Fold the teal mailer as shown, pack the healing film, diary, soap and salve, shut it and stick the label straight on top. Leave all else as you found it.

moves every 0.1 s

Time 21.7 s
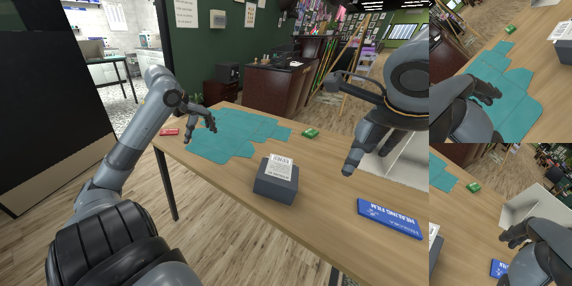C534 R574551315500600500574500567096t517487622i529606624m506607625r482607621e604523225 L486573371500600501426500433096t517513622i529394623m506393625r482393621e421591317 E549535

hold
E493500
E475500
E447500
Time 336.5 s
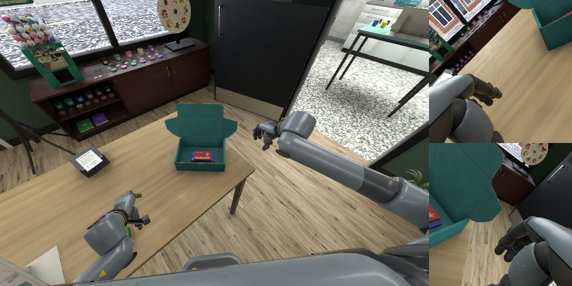C550 R549627359499600503471497596045t517516624i526578625m506578625r485578621e617582266 L422660294499600502540503408096t517513622i529394623m506393625r482393621e399591189 E494550

L476509457500494500500e508468462
L479508463500495500500e508472471
L484506472500496500500
L490504482
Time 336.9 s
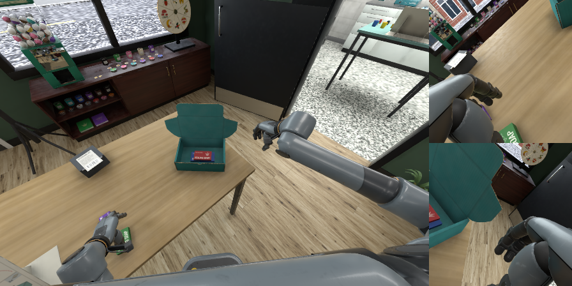C550 R549627359499600503471497596045t517516624i526578625m506578625r485578621e617582266 L414663279499600503546503411096t517513622i529394623m506393625r482393621e403580175 E494550

hold
L499501499
hold
hold
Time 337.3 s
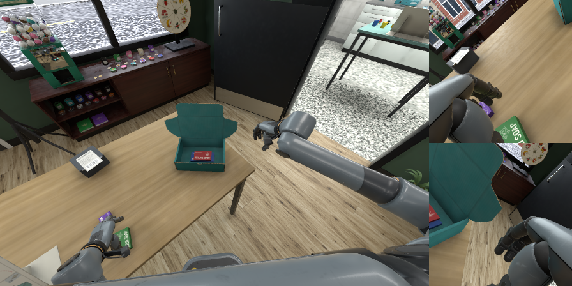C550 R549627359499600503471497596045t517516624i526578625m506578625r485578621e617582266 L412664275499600503547503412096t517513622i529394623m506393625r482393621e404578174 E494550

L500505500t500495501i500504501m500505500r500505500
L499510499
L498516499t500495502i500505501m500505500r500505500
L498521499t500492501i499506500m500505500r500505500
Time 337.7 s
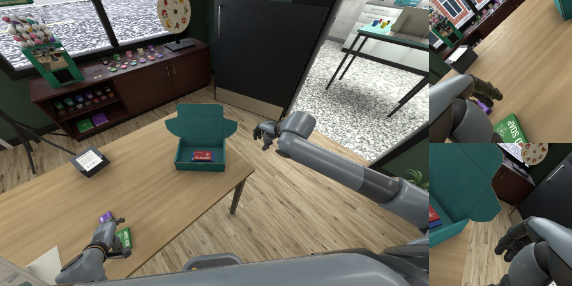C550 R549627359499600503471497596045t517516624i526578625m506578625r485578621e617582266 L412668275499600503547503412093t517508623i529399625m506398625r482398621e406581174 E494550

L498523499m500505500r500505500
L497522499i500504500m500505500r500505500e504511504
L498517499t499497500i500505500m500505500r500505500
L499512499t499496500i499505500m500505500r500505500
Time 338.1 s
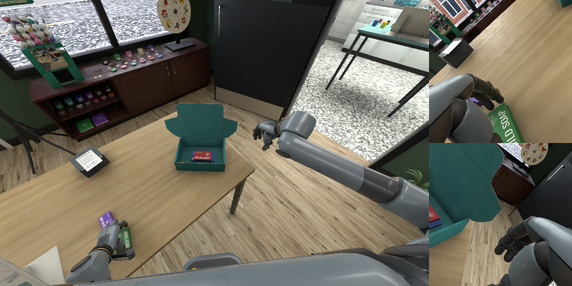C550 R549627359499600503471497596045t517516624i526578625m506578625r485578621e617582266 L411677275499600503547503412079t517501624i528406625m506404625r483405621e408586176 E494550

R500499500 L500507500t500496500i500501500m500505500r500505500
Lt500501500i500499500m500505500r500501500
Lt501493501i500505501m500501500r500501500
Lt501484501i499510501m500503500r500502500
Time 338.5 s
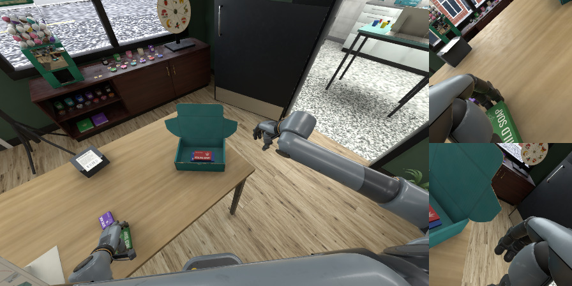C550 R549627359499600503471497596045t517516624i526578625m506578625r485578621e617582266 L411679275499600503547503412077t517501624i528407625m506407625r483407621e408587176 E494550

Lt501477500i499512500m500504500r500503500
Lm500505500
Li499512500m500506500r500504500
L499500500
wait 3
L500492500
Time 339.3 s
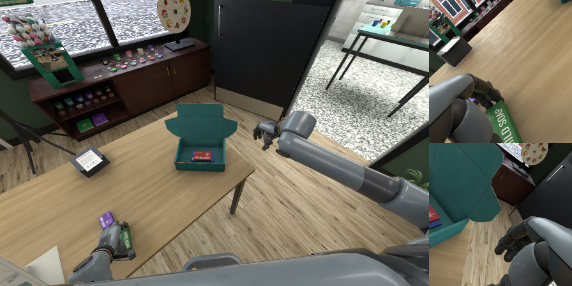C550 R549627359499600503471497596045t517516624i526578625m506578625r485578621e617582266 L411679274499600502547503412075t517499624i528408625m506407625r483408621e408587176 E494550

L500484501
L503477505500501500500
L507474512500502501500
L514475525500503501500e483503517
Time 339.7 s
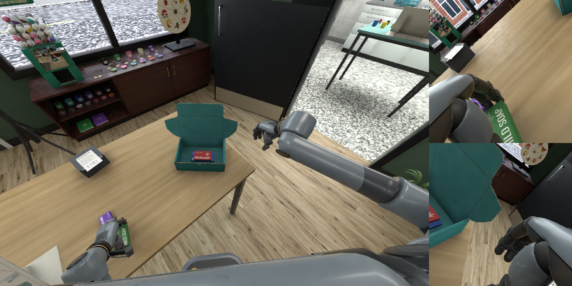C550 R549627359499600503471497596045t517516624i526578625m506578625r485578621e617582266 L412670277499600503546503411075t517499624i528408625m506407625r483408621e405583176 E494550

L520480535500504500500
L524484542499505500500
L526485545499506500500
L526485545500506500500
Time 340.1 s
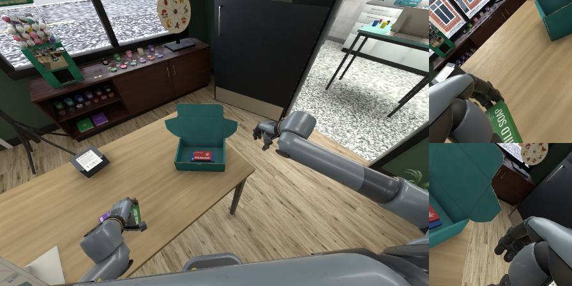C550 R549627359499600503471497596045t517516624i526578625m506578625r485578621e617582266 L422663295499600502540502408075t517499624i528408625m506407625r483408621e399593190 E494550

L527485545501506500500e496526545
L530485544500506500500
L531486542500506500500
L533486541500507500500
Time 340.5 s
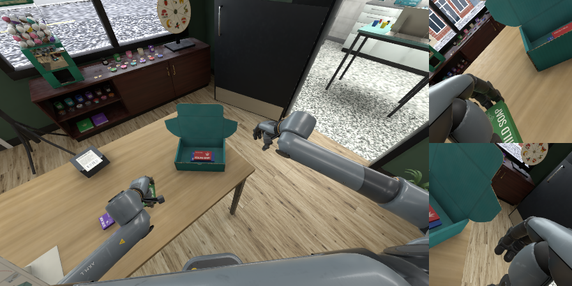C550 R549627359499600503471497596045t517516624i526578625m506578625r485578621e617582266 L434657314499600502532502405075t517499624i528408625m506407625r483408621e400604211 E494550

L534486540500507500500
L535486540501507500500
L535487540501506500500e514511549
L535488539500506500500
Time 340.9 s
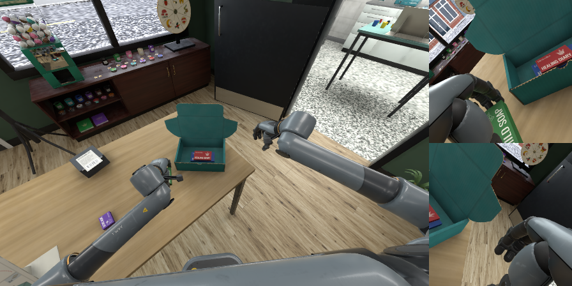C550 R549627359499600503471497596045t517516624i526578625m506578625r485578621e617582266 L447652330499600502523503403075t517499624i528408625m506407625r483408621e405611232 E494550

L535490539500507500500
L535494540501507500500
L536497540501507500500
L537498540501508499500
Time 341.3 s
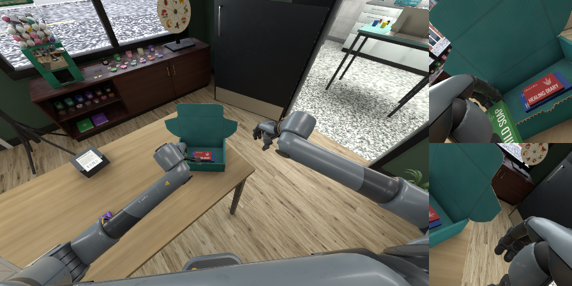C550 R549627359499600503471497596045t517516624i526578625m506578625r485578621e617582266 L464649350499600502512502401075t517499624i528408625m506407625r483408621e415613253 E494550

L536499540501508499500
L534502538501507500500
L532506535500506500500e523489534
L524516526501505500500
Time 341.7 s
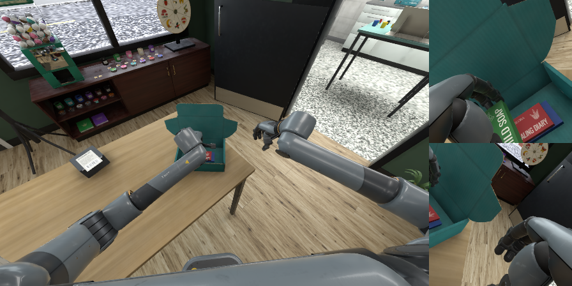C550 R549627359499600503471497596045t517516624i526578625m506578625r485578621e617582266 L478649365499600502502502400075t517499624i528408625m506407625r483408621e426609270 E494550

L515526517501503499500
L506534508
L501537502
L498535499501500500500
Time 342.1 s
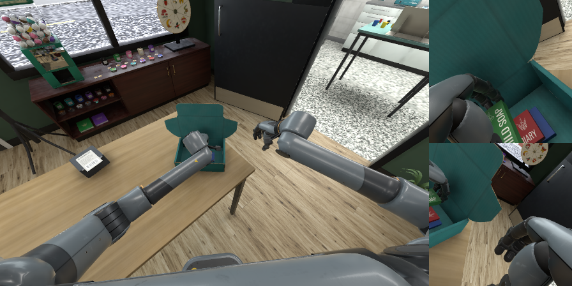C550 R549627359499600503471497596045t517516624i526578625m506578625r485578621e617582266 L484661372500600502498502400075t517499624i528408625m506407625r483408621e432609273 E494550

L499528499
L499519499
L499512499
hold
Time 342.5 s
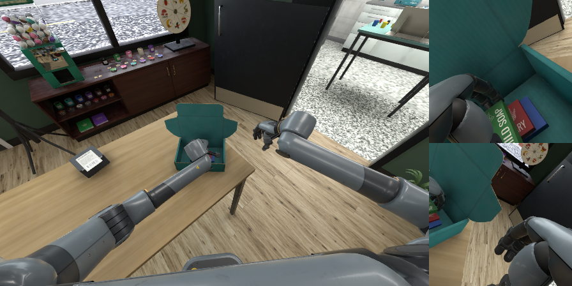C550 R549627359499600503471497596045t517516624i526578625m506578625r485578621e617582266 L483672372500600502498502400075t517499624i528408625m506407625r483408621e434610272 E494550

L499502499
hold
L500500500
Lt500484501i500509501m500504500r500503500
Lt500495500i500503500m500501500r500501500
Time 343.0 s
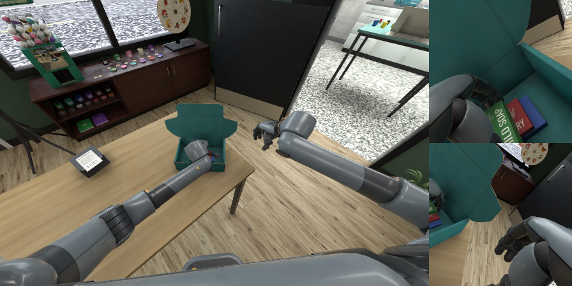C550 R549627359499600503471497596045t517516624i526578625m506578625r485578621e617582266 L483673372500600503498503400075t517500624i528408625m506407625r483407621e434610272 E494550

Lt500501500i500499500m500499500r500499500
Lt500501500r500498500
Lt500501500i500498500m500498500r500498500
Lt500501500i500498500m500497500r500497500
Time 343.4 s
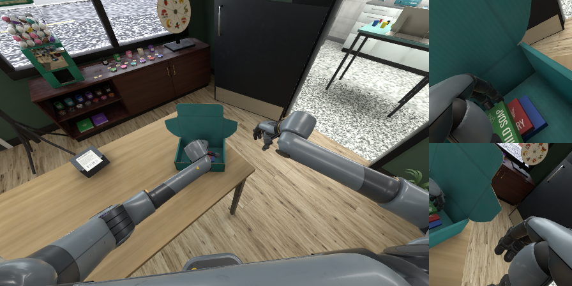C550 R549627359499600503471497596045t517516624i526578625m506578625r485578621e617582266 L483673372500600503498503400080t516502623i528406625m506406625r483405621e434610272 E494550

Lt500504500i501494500m500495500r500495500
Li500495500
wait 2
Li500501500
L500500501
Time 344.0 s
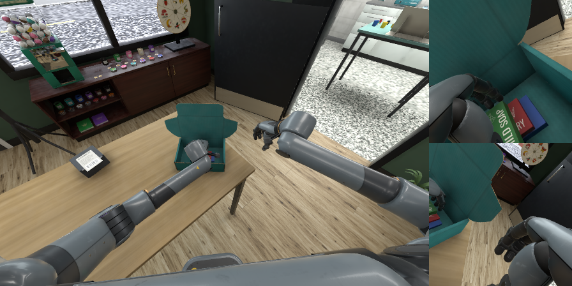C550 R549627359499600503471497596045t517516624i526578625m506578625r485578621e617582266 L483673372500600503498503400088t516506623i528401625m506401625r483401621e434610272 E494550

hold
L500499501
L500498501
L500496501
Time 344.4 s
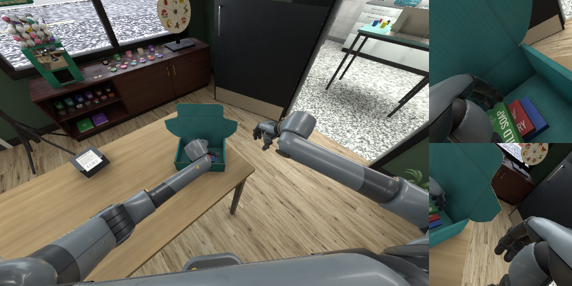C550 R549627359499600503471497596045t517516624i526578625m506578625r485578621e617582266 L483672372500600503498503400088t516506623i528402625m506401625r483401621e435610272 E494550

L500492501
L500483500
L500474500e491496503
L499465500
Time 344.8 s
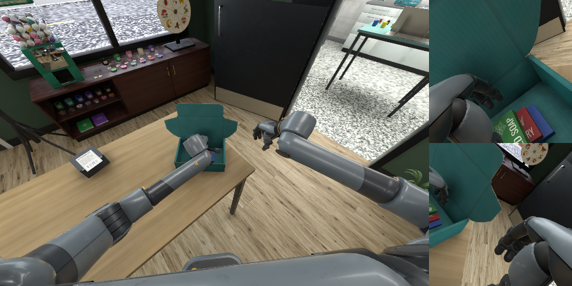C550 R549627359499600503471497596045t517516624i526578625m506578625r485578621e617582266 L483663373500600503498503400088t516506623i528402625m506401625r483401621e432609273 E494550

L497459499
L491460495500498500500
L482468490499496500500
L471482483499494500500
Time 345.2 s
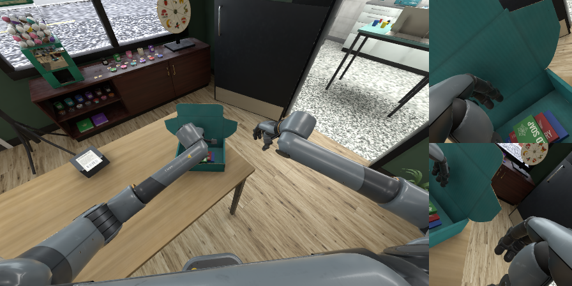C550 R549627359499600503471497596045t517516624i526578625m506578625r485578621e616582266 L478648370500600503502503400088t516506623i528402625m506401625r483401621e427608272 E494550

L461494477500491500500
L455501473500490500500e472507470
L454503472499489500500e472504468
L454504472499489500500
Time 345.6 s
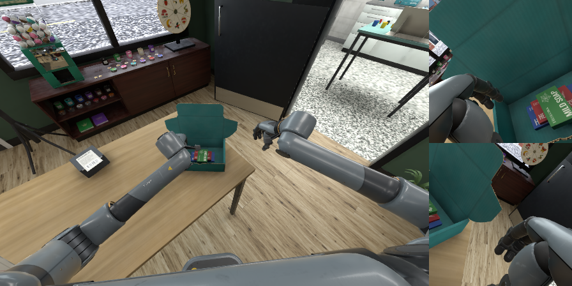C550 R549627359499600503471497596045t517516624i526578625m506578625r485578621e617582266 L461647359500600503515503401088t516506623i528402625m506401625r483401621e416611259 E494550

L454505472499490500500
L455507471499490500500
L456508470500490500500
L457510469500491500500
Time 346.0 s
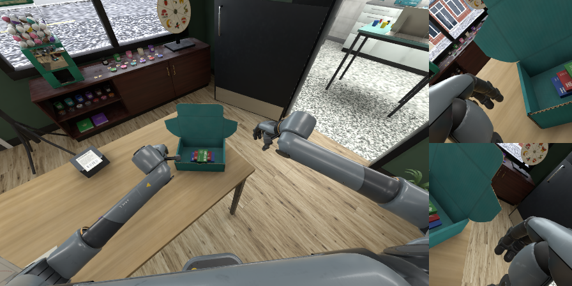C550 R549627359499600503471497596045t517516624i526578625m506578625r485578621e617582266 L439650344500600503532503405088t516506623i528402625m506401625r483401621e407611242 E494550

L457511469499491501500
L458511469499491500500e484491463
L458511469500491500500e485489462
L458511468500491500500e488488462
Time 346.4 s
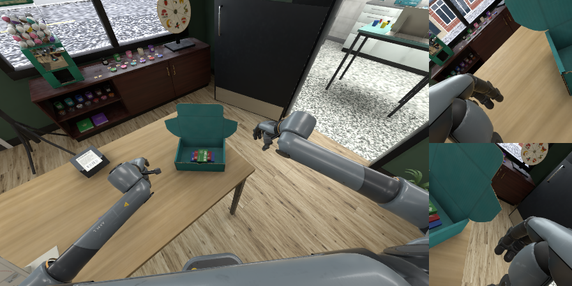C550 R549627359499600503471497596045t517516624i526578625m506578625r485578621e617582266 L423654332499600503542503409088t516506623i528402625m506401625r483401621e400608225 E494550

L459511467500491500500
L461511465500491500500
R500500500 L463510463499491500500
L465510462499492501500
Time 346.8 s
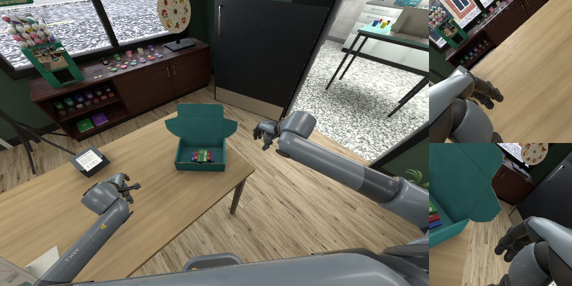C550 R549627359499600503471497596045t517516624i526578625m506578625r485578621e617582266 L404659314499600502555502417088t516506623i528402625m506401625r483401621e398602207 E494550

L466509461500492501500
L467509461500491500500
L469509463500492500500e504482469
L475508470500494500500e503484477
